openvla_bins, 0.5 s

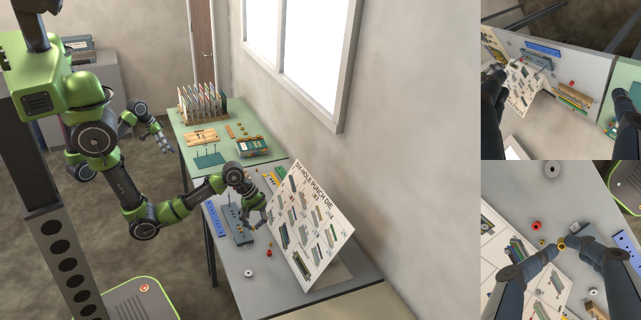R 50 239 1345, 3 82 57, -96 -14 25, 15, tips 0 -11 146, 12 12 146, -12 30 146. L -325 -48 1678, 58 82 0, 0 0 100, 126, tips 0 75 145, 12 -74 147, -12 -74 147. Base. Camera 1935, -2 -82 -57

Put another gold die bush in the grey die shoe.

96 106 198 128 116 118 21 128 128 128 128 128 128 128 128 128 128 128 128 128 128 128 255 128 128 128 128 128 128 128 128 128 128 128 128
